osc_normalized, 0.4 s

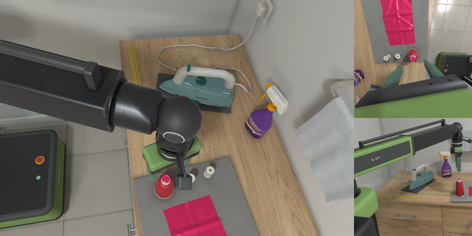R 806 -335 214, 0 0 -100, -96 -28 0, 70. Camera 738 -515 813, 17 46 -87, 98 -17 10

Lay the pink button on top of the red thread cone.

done
